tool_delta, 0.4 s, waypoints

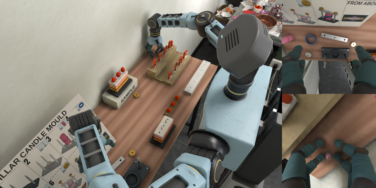R 51 959 1097, -1 100 -5, -97 -3 -25, 22, tips 19 -19 131, 19 19 131, -19 19 131, -19 -19 131. L -179 770 340, 0 100 0, 52 0 86, 112, tips 19 66 131, 19 -66 131, -19 -66 131, -19 66 131. Base. Camera 974, -3 78 63, 100 3 0

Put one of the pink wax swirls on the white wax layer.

R500500502500500500490t500505500i500495500m500496500r500504500 L500500500500500500500i500499500m500499500r500500500 B500500500
